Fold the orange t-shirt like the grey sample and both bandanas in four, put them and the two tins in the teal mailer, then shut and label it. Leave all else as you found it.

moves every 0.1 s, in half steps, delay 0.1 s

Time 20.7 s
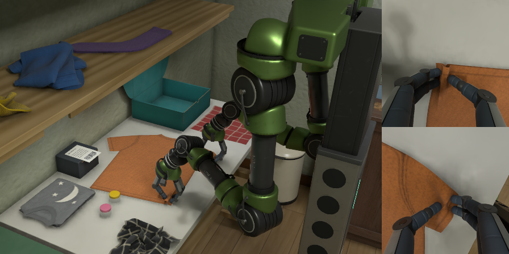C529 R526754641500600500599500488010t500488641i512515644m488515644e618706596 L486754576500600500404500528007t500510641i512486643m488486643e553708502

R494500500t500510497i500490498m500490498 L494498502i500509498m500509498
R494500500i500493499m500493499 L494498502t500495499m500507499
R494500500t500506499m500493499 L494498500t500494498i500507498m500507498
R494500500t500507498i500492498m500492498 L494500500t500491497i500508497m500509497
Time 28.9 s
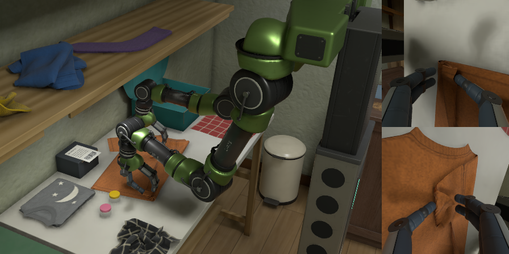C529 R471749657548587486586450485038t500472645i512527647m488527647e540687631 L467749581551585485418553523037t500528646i512473647m488473647e520703532

hold
Li500499500
hold
hold
hold
hold
L502498499
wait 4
R504498499
hold
hold
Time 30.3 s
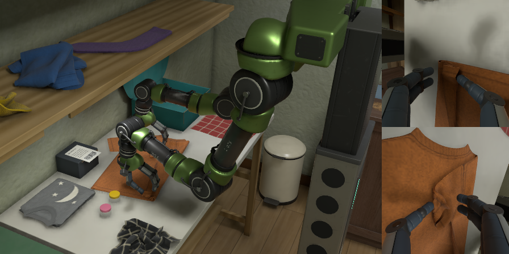C529 R471749657548587486586450485044t500469645i512530647m488530647e540687631 L467749581551585485418553523044t500531646i512470647m488470647e520703532

hold
R502498495503500514500 L500498500506500515500
R503498492508498527500 L500498500510500530500
R507498491511498539500 L502498499513500542500
R509496490513496542500 L503496497514500546500
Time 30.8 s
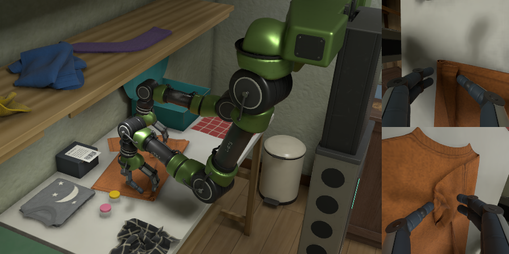C529 R470749657543590487588456484044t500469645i512530647m488530647e543690630 L467749582545588486415547524044t500531646i512470647m488470647e523704530

R509498490513496542500 L501496497514500546500
R507500491513496542500 L501498497514500546500
R504500494511498539500 L500500500514500540500
R505502496510498535500 L500502500512500536500
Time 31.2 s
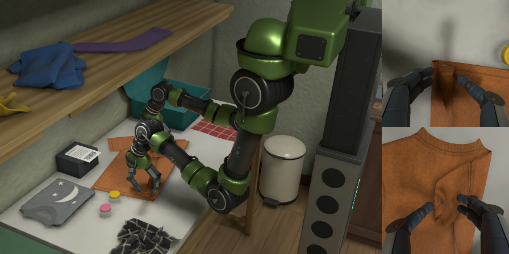C529 R471749656520598494597480484044t500469645i512530647m488530647e557699624 L466749581520598493406521527044t500531646i512470647m488470647e534707522

R503502497509500533500 L500504500511500532500
R504504499510500530500 L502506499511500532500
R502504499510500530500 L502506499510500530500
R500504500509500529500 L500506500509500529500
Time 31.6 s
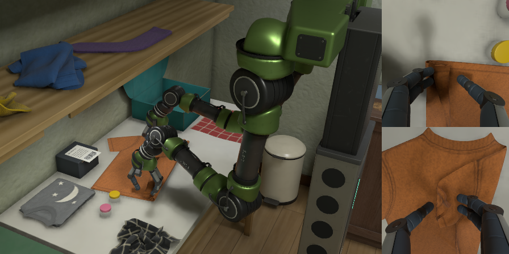C529 R471749655500600500599500484044t500469645i512530647m488530647e568704620 L465750582500600499404500527044t500531646i512470647m488470647e541709516

R492502501506500521500 L494504502506500521500
R483500505 L486504503
R475500508 L481502506
R471502509501500502500 L479502506501500502500
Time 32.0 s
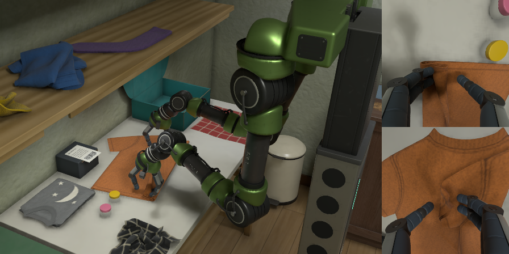C529 R470750656487599503598513484044t500469645i512530647m488530647e573706618 L464750582487599503405487527044t500531646i512470647m488470647e545709512

R471500507 L479500506
R471500507 L481498506
R471498507 L483498505
R471498509 L481498506
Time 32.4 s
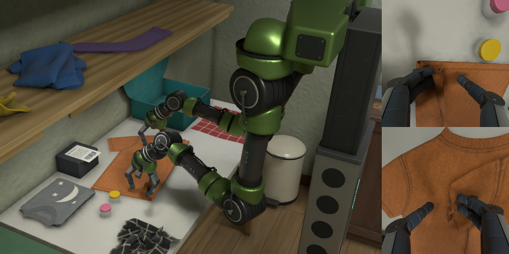C529 R464750657487599504598514484044t500469645i512530647m488530647e569704620 L461751583486599504405486527044t500531646i512470647m488470647e543709514

R471498509 L479500506
R471498509 L479500506
R471500507 L481500506
R471498507 L481500506
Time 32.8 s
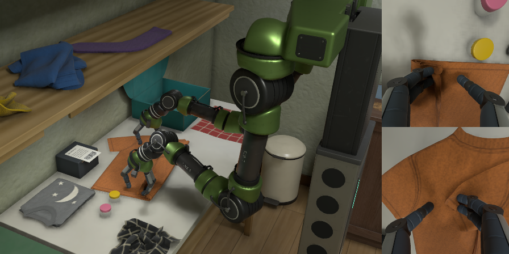C529 R459750659487599504598514484044t500469645i512530647m488530647e564702622 L457751584486599503405486527044t500531646i512470647m488470647e541709516

R471498507 L481500506
R471496509 L481496506
R471482509 L476480505
R470466510 L472462507
